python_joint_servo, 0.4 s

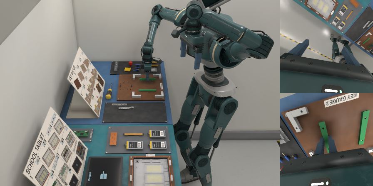R joints 71 82 -116 126 57 -58 -105, 259 -342 35, 0 0 -100, 35 94 0, 15. L joints 159 61 -126 93 -58 115 -151, 360 379 521, 0 0 -100, 0 -100 0, 110. Torso joints 473. Base. Camera 960 1428 1109, -29 -80 -53, -94 34 0
right.servo_j([1.234, 1.432, -2.021, 2.205, 1.003, -1.004, -1.832])
right.gripper.move(0.015)
left.servo_j([2.783, 1.070, -2.202, 1.631, -1.017, 2.013, -2.634])
left.gripper.move(0.110)
torso.move(0.473)
base.move(0.000, 0.000, 0.000)

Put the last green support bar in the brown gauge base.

right.servo_j([1.217, 1.411, -2.026, 2.173, 0.994, -0.978, -1.838])
right.gripper.move(0.000)
